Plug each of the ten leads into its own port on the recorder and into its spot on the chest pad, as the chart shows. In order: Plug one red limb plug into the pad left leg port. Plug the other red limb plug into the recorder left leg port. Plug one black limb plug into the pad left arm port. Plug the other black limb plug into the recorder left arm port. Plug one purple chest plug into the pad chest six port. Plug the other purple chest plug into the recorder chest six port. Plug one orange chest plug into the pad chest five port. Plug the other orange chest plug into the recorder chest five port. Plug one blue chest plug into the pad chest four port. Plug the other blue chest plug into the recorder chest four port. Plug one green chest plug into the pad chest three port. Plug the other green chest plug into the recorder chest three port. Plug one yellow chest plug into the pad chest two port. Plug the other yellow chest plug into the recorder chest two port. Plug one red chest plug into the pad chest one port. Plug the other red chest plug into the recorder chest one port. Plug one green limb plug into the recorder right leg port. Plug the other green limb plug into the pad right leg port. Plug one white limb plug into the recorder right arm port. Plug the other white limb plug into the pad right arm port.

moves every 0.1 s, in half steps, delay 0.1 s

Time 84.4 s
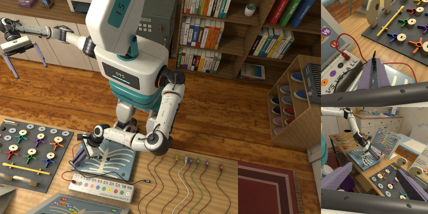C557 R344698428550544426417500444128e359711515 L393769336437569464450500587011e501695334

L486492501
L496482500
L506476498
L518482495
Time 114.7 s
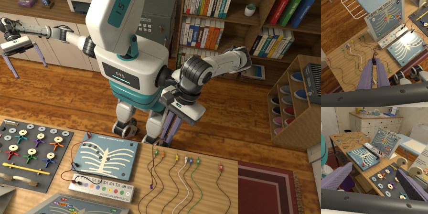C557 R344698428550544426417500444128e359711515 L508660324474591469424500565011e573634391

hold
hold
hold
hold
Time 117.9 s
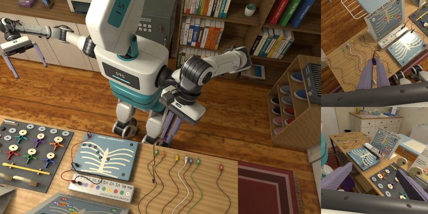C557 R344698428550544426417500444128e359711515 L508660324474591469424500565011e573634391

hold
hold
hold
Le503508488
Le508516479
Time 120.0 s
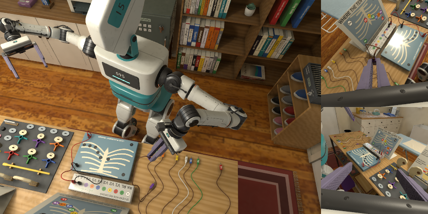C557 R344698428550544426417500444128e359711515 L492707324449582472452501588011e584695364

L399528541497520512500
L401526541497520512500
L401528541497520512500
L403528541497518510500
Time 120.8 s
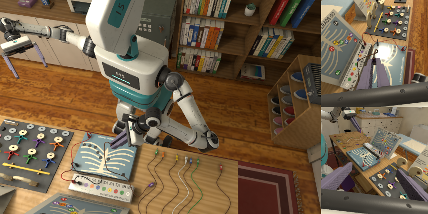C557 R344698428550544426417500444128e359711515 L449720342432572485479500598011e555716344

L417550540
L419556538
L421558536
L421558536
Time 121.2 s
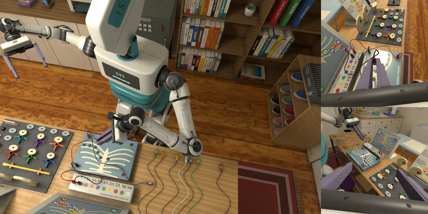C557 R344698428550544426417500444128e359711515 L430731350429570488483500599011e538726342

L423558536
L423562534
L425566532
L433568531
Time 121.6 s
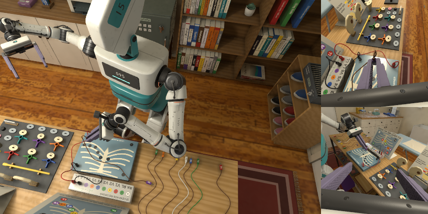C557 R344698428550544426417500444128e359711515 L412744359429570488483500599011e521734345

L448568524
L465562515
L481554507
L492542501
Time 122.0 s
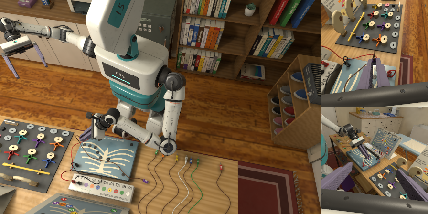C557 R344698428550544426417500444128e359711515 L400757365429570488483500599011e513741351

L498526500
L502514498
L502506498
hold
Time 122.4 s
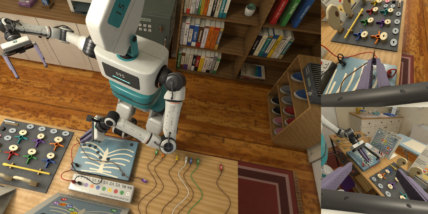C557 R344698428550544426417500444128e359711515 L399764365429570488483500598011e514743353

hold
L500500500
L500502500
L502506498
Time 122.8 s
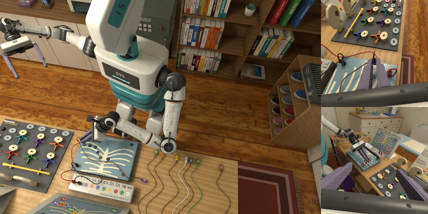C557 R344698428550544426417500444128e359711515 L399764365429570488483500598011e514743353

L504512496
L504518496500500502500
L502518496
L500516498
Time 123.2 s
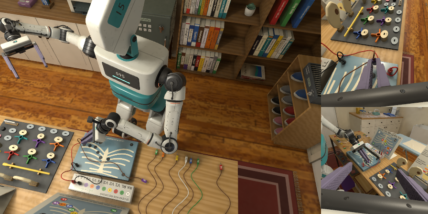C557 R344698428550544426417500444128e359711515 L400766364429569488483500598011e516744354

L496514500
L496512500
L496514500
L498516500
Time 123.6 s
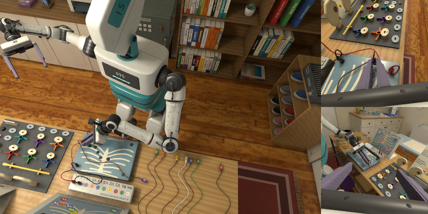C557 R344698428550544426417500444128e359711515 L399769364429569488483500598011e517745355

L500522500
L500528500500500500500
L500526500
L500528500
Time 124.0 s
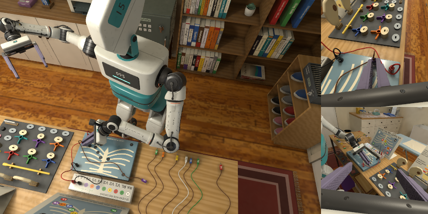C557 R344698428550544426417500444128e359711515 L399772364428568487483500598011e518746356

L500522500
hold
hold
L500508500
L500498500
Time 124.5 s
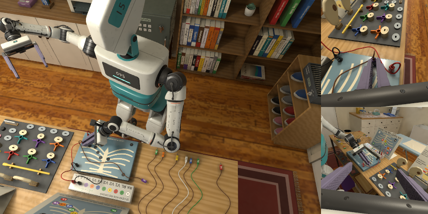C557 R344698428550544426417500444128e359711515 L399773364427567487483500598011e519747357

L500496500
hold
hold
hold
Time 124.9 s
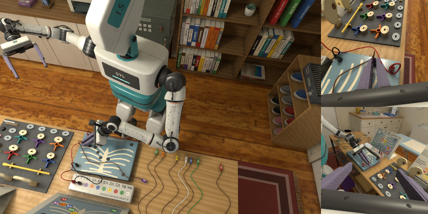C557 R344698428550544426417500444128e359711515 L399773364429569487483500598011e518746356

L500500500
L500502500500500500510
L500502500500500500509
hold
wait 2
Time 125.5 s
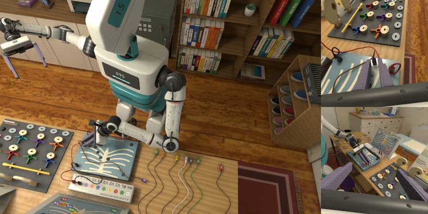C557 R344698428550544426417500444128e359711515 L399773364429569487483500598020e518746356

hold
L506498500
L510492501
L518482503
L526474504
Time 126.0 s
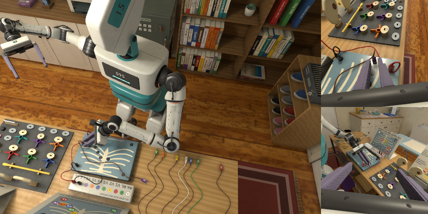C557 R344698428550544426417500444128e359711515 L400772364428569488483500598020e519746356

L532470504
L534464507
L532450506
L528436504
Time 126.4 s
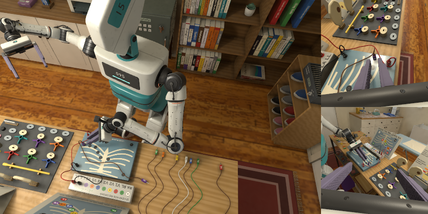C557 R344698428550544426417500444128e359711515 L408764366428569487483500598020e523744354

L524424502
L520416501500500498500
L524424498501502492500
L531442488501506486500
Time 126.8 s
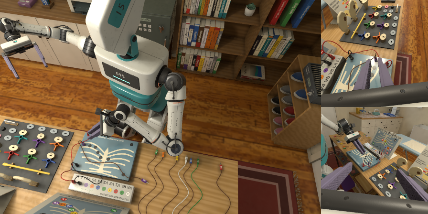C557 R344698428550544426417500444128e359711515 L413747366429569488483500598020e521739349

L540468477503508480500
L549490468504510472500
L555504464502512468500
L557510462503512466500
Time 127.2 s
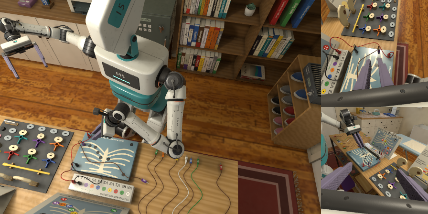C557 R344698428550544426417500444128e359711515 L422741360441581493489501599020e520729342

L559512460503512466500
L561510462503512466500e516450477
L561510460501512466500e520434473
L559510458501512466500e520428475
